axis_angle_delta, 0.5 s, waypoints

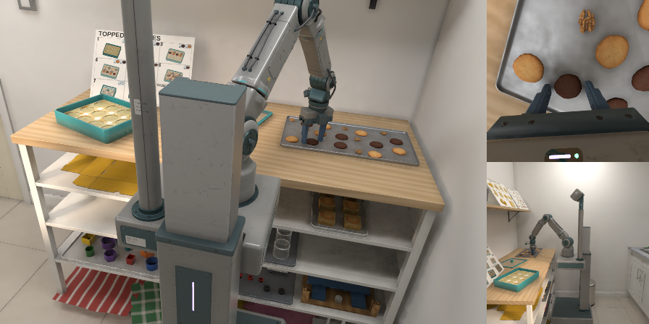R 533 -198 18, 0 0 -100, 58 -81 0, 59. Base. Camera -745 -189 630, 85 16 -50, 22 -97 6

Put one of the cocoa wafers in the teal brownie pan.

position: 0.0 0.0 -0.3; rotation: 0.02 -0.96 -0.27 0.2; gripper: 4.2
base: 0.0 0.0 0.0
